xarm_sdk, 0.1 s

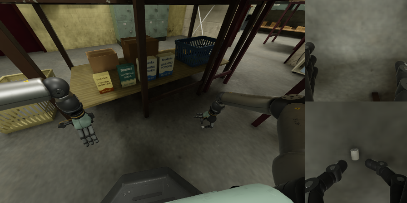R 540 -512 49, 5 2 -100, 94 35 5, 29, tips 0 -24 145, 23 97 134, 0 22 147, -23 101 130. L 496 283 238, 1 0 -100, 97 26 1, 126, tips 0 76 145, 23 -74 147, 0 -74 147, -23 -74 147. Base. Camera 134 -14 762, 72 -12 -69, -16 -99 0
right.set_servo_cartesian([540.5, -512.4, 48.7, 177.1, 0.0, 110.4])
right.set_gripper_position(193)
right.move_thumb(0.0, -24.0, 145.1)
right.move_index(23.0, 97.5, 133.6)
right.move_middle(0.0, 22.3, 146.7)
right.move_ring(-23.0, 101.3, 130.4)
left.set_servo_cartesian([496.0, 283.4, 238.0, 179.6, 0.4, 104.9])
left.set_gripper_position(850)
left.move_thumb(0.0, 75.7, 144.9)
left.move_index(23.0, -74.1, 146.5)
left.move_middle(0.0, -74.1, 146.5)
left.move_ring(-23.0, -74.1, 146.5)
base.move(0.0, 0.0, 0.0)

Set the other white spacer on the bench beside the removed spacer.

right.set_servo_cartesian([539.5, -509.3, 35.7, 177.2, -0.1, 111.7])
right.set_gripper_position(190)
right.move_thumb(0.0, -24.6, 144.7)
right.move_index(23.0, 101.3, 129.9)
right.move_middle(0.0, 22.3, 146.9)
right.move_ring(-23.0, 101.9, 129.7)
left.set_servo_cartesian([496.0, 283.5, 237.9, 179.6, 0.4, 104.9])
base.move(-0.1, 0.0, 0.0)
